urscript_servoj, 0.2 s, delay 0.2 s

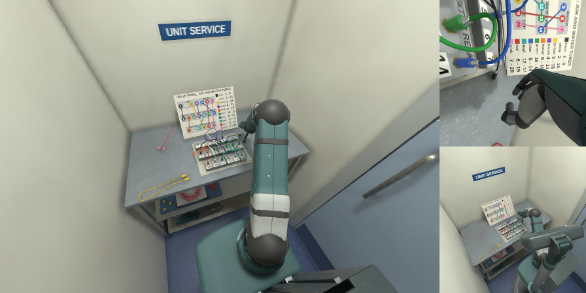R joints 23 44 96 -12 -54, 681 -289 75, 19 -61 -77, 96 29 0, 11, tips 18 28 106, 17 66 108, 6 44 74. Torso joints 639. Base. Head -19 47. Camera 16 147 740, 65 -22 -73, -32 -95 0
servoj([0.4081, 0.7643, 1.6732, -0.2067, -0.9455])
rq_move(225)
set_thumb([0.018, 0.028, 0.106])
set_index([0.017, 0.066, 0.108])
set_middle([0.006, 0.044, 0.074])
set_torso([0.639])
set_base([0.000, 0.000, 0.0000])
set_head([-0.3274, 0.8203])

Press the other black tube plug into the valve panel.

servoj([0.3782, 0.8054, 1.6129, -0.1584, -0.8892])
set_base([0.000, 0.000, -0.0001])
